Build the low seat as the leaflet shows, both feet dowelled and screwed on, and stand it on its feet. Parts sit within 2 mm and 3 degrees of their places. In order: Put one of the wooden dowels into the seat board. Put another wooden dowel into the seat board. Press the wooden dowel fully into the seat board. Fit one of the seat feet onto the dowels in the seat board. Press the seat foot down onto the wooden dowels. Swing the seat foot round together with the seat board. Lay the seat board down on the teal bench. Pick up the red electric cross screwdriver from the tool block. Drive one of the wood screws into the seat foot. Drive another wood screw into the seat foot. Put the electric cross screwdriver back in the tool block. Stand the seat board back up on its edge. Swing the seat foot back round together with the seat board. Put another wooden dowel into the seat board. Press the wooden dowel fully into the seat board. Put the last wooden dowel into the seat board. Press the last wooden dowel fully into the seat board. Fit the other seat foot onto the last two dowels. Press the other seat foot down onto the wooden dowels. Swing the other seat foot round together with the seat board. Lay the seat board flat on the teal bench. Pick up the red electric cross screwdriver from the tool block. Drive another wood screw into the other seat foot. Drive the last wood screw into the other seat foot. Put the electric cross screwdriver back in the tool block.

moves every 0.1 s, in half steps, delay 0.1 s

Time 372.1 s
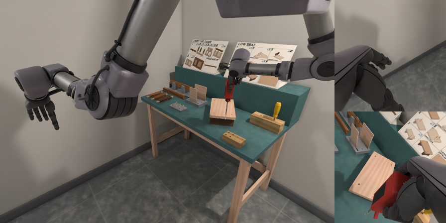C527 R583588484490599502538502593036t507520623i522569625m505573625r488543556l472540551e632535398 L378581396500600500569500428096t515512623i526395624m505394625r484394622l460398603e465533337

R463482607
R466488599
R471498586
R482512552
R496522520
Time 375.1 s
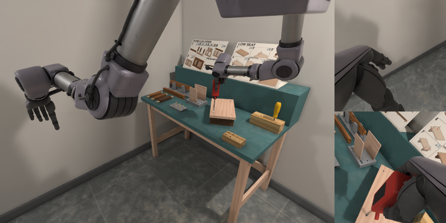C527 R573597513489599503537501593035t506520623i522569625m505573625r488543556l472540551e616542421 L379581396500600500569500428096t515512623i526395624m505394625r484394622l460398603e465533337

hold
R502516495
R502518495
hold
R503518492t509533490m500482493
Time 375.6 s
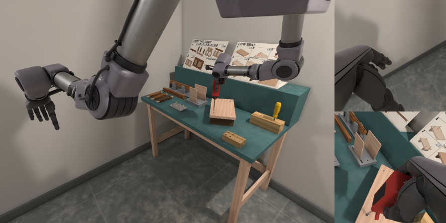C527 R573597513489599503537501593035t506520623i522569625m505573625r488543556l472540551e616542421 L379581396500600500569500428096t515512623i526395624m505394625r484394622l460398603e465533337

R503520492
R504520494497502499500
R504520494
R503520492t511534490m500483495
R503522492
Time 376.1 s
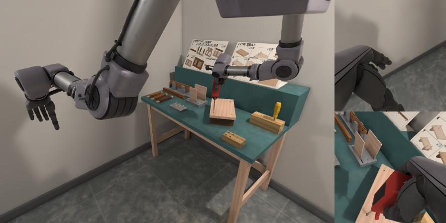C527 R573598513489599502537502593035t506520623i522569625m505573625r488543556l472540551e616542421 L379581396500600500569500428096t515512623i526395624m505394625r484394622l460398603e465533337

R503522492
R503522492
R504524489
hold
R504524489
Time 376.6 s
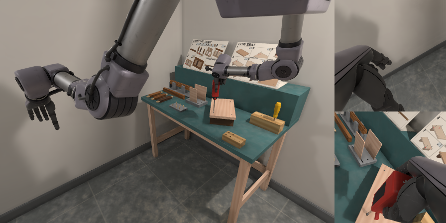C527 R573598513490599503537502593036t507520623i522569625m505573625r488543556l472540551e616542421 L379581396500600500569500428096t515512623i526395624m505394625r484394622l460398603e465533337

R502526490
hold
R504526489497502499500
R504526489
R504528489
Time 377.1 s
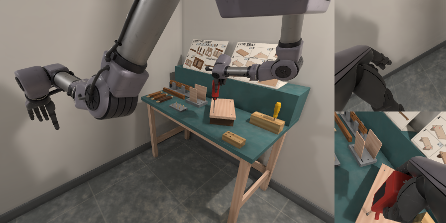C527 R573599513490599503536501593036t507520623i522569625m505573625r488543556l472540551e615542421 L379581396500600500569500428096t515512623i526395624m505394625r484394622l460398603e465533337

hold
R504528489
hold
R506528489
R505530487
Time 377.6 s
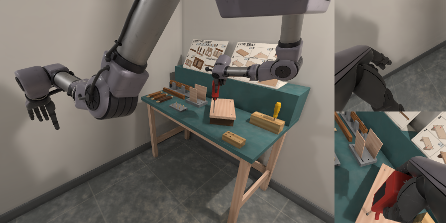C527 R573599513490599502536502593036t507520623i522569625m505573625r488543556l472540551e615542421 L379581396500600500569500428096t515512623i526395624m505394625r484394622l460398603e465533337

hold
R503530488
hold
R506530489
hold
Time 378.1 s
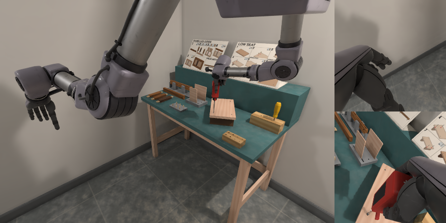C527 R573600513490599502536502593035t507520623i522569625m505573625r488543556l472540551e615542421 L379581396500600500569500428096t515512623i526395624m505394625r484394622l460398603e465533337

R505532487
R505532487
hold
R507532486
R507532486
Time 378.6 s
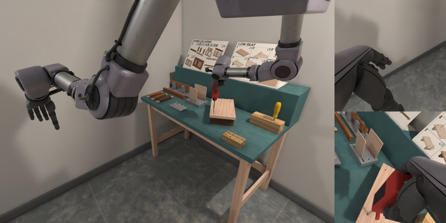C527 R573600513490599502536502593035t506520623i522569625m505573625r488543556l472540551e615542421 L379581396500600500569500428096t515512623i526395624m505394625r484394622l460398603e465533337

R507532486497504497500
R507534486
hold
R507534486
R507534486
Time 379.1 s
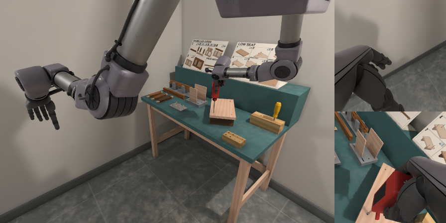C527 R573601513490599502536501593035t506520623i522569625m505573625r488543556l472540551e615542421 L379581396500600500569500428096t515512623i526395624m505394625r484394622l460398603e465533337

R507534486
R506536484
hold
R508536483
hold
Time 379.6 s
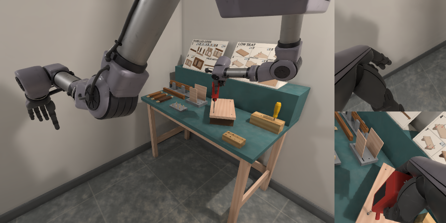C527 R572601513490599502535501594035t506520623i522568625m505573625r488543556l472540551e614542421 L379581397500600500569500428096t515512623i526395624m505394625r484394622l460398603e465533337

R509536485
R507538486
hold
R508538483
hold
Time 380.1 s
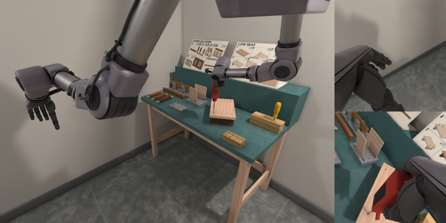C527 R572602513490599502535501594035t506520623i522568624m505573625r488543556l472540551e614542421 L379581397500600500569500428096t515512623i526395624m505394625r484394622l460398603e465533337

R508538483
R508538483
hold
hold
hold
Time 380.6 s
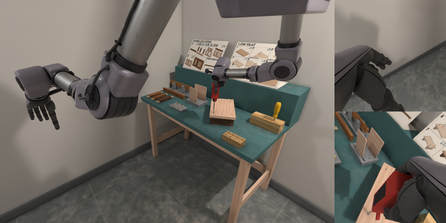C527 R572602513490599502535501594035t506520623i522568624m505573624r488543556l472540551e614542420 L379581397500600500569500428096t515512623i526395624m505394625r484394622l460398603e465533337

hold
hold
hold
hold
hold
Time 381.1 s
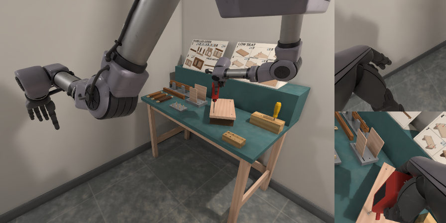C527 R572602513490599502535501594035t506520623i522568624m505573625r488543556l472540551e614543420 L379581397500600500569500428096t515512623i526395624m505394625r484394622l460398603e465533337

hold
hold
hold
hold
hold
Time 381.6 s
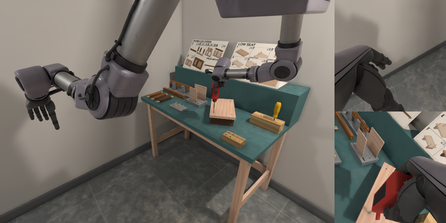C527 R572603513490599502535501594035t506520623i522568624m505573625r488543556l472540551e614543420 L378581396500600500569500428096t515512623i526395624m505394625r484394622l460398603e465533337

hold
hold
hold
R509530485
hold
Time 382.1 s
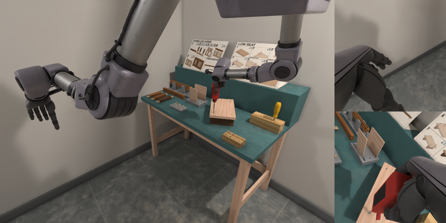C527 R572603513489599502535501594035t505520623i522568624m505573625r488543556l472540551e614542420 L378581396500600500569500428096t515512623i526395624m505394625r484394622l460398603e465533337

hold
hold
hold
hold
R509532487
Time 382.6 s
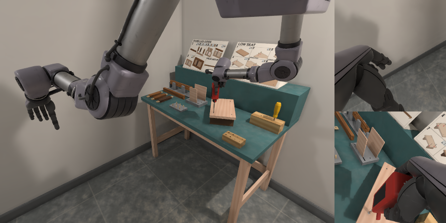C527 R572603513489599502535501594035t505520623i522567624m505573625r488543556l472540551e614542420 L378581396500600500569500428096t515512623i526395624m505394625r484394622l460398603e465533337

hold
R509534485
hold
R509536485
hold
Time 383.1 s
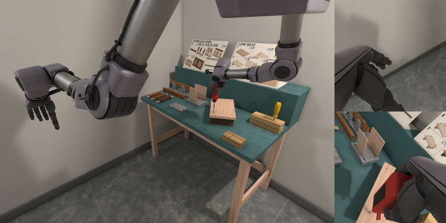C527 R572603513489599502535502594035t504520623i522567624m505573625r488543556l472540551e614542420 L378581396500600500569500428096t515512623i526395624m505394625r484394622l460398603e465533337

hold
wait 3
R509530487
R508524490497504499500
R506520493
R506514493499504498500
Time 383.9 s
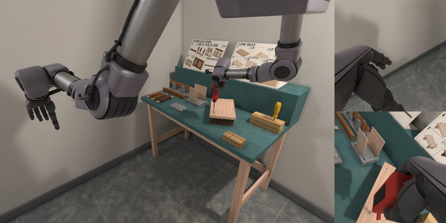C527 R572603513489599502534502594035t504520623i522567624m505573625r488543556l472540551e614542421 L378581396500600500569500428096t515512623i526395624m505394625r484394622l460398603e465533337

R503510497500502500500
R504506498502502499500
hold
hold
R502504499
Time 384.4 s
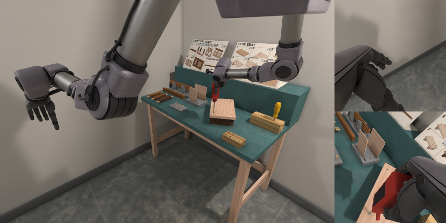C527 R572603513489599503533501594036t506520623i522568625m505573625r488543556l472540551e615542421 L379581396500600500569500428096t515512623i526395624m505394625r484394622l460398603e465533337

R502500499
R502494499
R504488498t509534490m500483494
R519482498500506500500
R539478498500512500500t504533489i499484495
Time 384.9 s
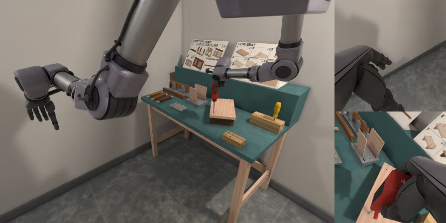C527 R573602513489599502535502594036t511520624i523570625m505573625r488543556l472540551e615542421 L378580396500600500569500428096t515512623i526395624m505394625r484394622l460398603e465533337

R569484492500522500500
R594492490503530501500t503533489
R611498488503534501500
R611500488500536500500
R610498489500534500500
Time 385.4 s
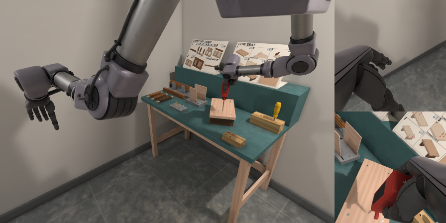C527 R591599511489599506553501585036t507520623i522569625m505573625r488543556l472540551e631536421 L379581396500600500569500428096t515512623i526395624m505394625r484394622l460398603e464533337

R608498490500534500500
R611500488500534500500
R610498489500534500500
R609498487502534499500t505532490i499485496
R610498489502534499500
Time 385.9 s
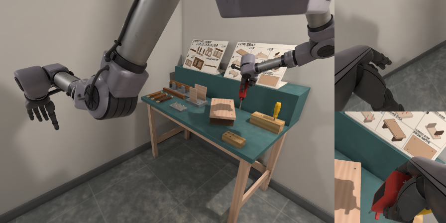C527 R617599508490599509574501567036t507521623i522569625m505573625r488543556l472540551e651520425 L379581396500600500569500428096t515512623i526395624m505394625r484394622l460398603e464533337

R611500488500536500500
R610498489500534500500
R601504491500532500500
R590512490500528500500
R552520494500518500500
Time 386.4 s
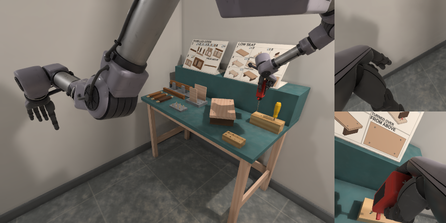C527 R647599505493599513592501540035t505521623i522569625m505574625r488543556l472540551e662503432 L379581396500600500569500428096t515512623i526395624m505394625r484394622l460398603e464533337

R521524497
R500518500
hold
hold
hold
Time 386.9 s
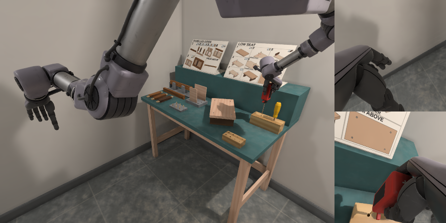C527 R654604504494599513595501532035t505521623i522569625m505574625r488543556l472540551e661506431 L378581396500600500569500428096t515512623i526395624m505394625r484394622l460398603e465533337

R497504499500496500500
R497508499501494502500
R497512499501494502500
R497512499
R499512498
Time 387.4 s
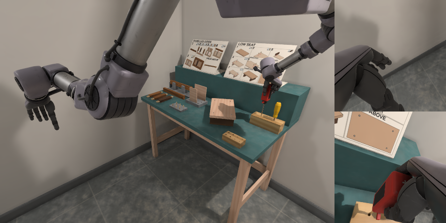C527 R654605504493599513594502535035t505521623i522569625m505574625r488543556l472540551e660507429 L379581396500600500569500428096t515512623i526395624m505394625r484394622l460398603e465533337

R500512500502500499500
R501520502
R500528500
R500532500
R500544496
